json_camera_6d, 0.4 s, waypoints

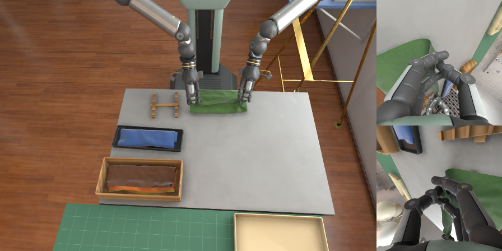R 24 -113 1284, 13 96 26, 6 -27 96, 0, tips 0 -2 143, 23 -5 143, 0 12 150, -23 -8 143. L 257 -126 1273, -20 94 27, -7 26 -96, 0, tips 0 3 143, 23 8 143, 0 -10 150, -23 7 143. Base. Camera 1870, -4 -54 -84
{"right": {"position": [0.024, -0.113, 1.284], "rotation": [-0.989, 0.111, 0.093, 0.061, -0.269, 0.961], "gripper": 0.000, "thumb": [0.000, -0.002, 0.143], "index": [0.023, -0.005, 0.143], "middle": [0.000, 0.012, 0.150], "ring": [-0.023, -0.008, 0.143]}, "left": {"position": [0.257, -0.126, 1.273], "rotation": [0.977, 0.211, -0.016, -0.072, 0.262, -0.962], "gripper": 0.000, "thumb": [0.000, 0.003, 0.143], "index": [0.023, 0.008, 0.143], "middle": [0.000, -0.010, 0.150], "ring": [-0.023, 0.007, 0.143]}, "base": [0.000, 0.000, 0.000]}

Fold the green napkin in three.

{"right": {"position": [0.026, -0.120, 1.299], "rotation": [-0.991, 0.101, 0.084, 0.059, -0.231, 0.971], "gripper": 0.000, "thumb": [0.000, 0.010, 0.136], "index": [0.023, -0.005, 0.143], "middle": [0.000, -0.005, 0.142], "ring": [-0.023, -0.007, 0.143]}, "left": {"position": [0.258, -0.135, 1.291], "rotation": [0.982, 0.187, -0.031, -0.074, 0.227, -0.971], "gripper": 0.000, "thumb": [0.000, -0.008, 0.137], "index": [0.023, 0.008, 0.143], "middle": [0.000, 0.008, 0.142], "ring": [-0.023, 0.007, 0.143]}, "base": [0.000, 0.000, 0.000]}
